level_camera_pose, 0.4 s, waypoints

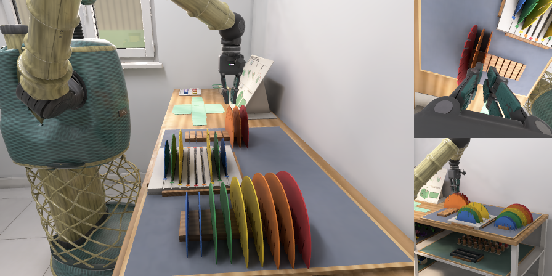R 79 201 869, 0 100 -1, -100 0 -6, 13. Camera 364, 0 38 93, 100 1 0
R520550467500600499400500494013

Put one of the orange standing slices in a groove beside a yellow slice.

R520558467500600500400500494012
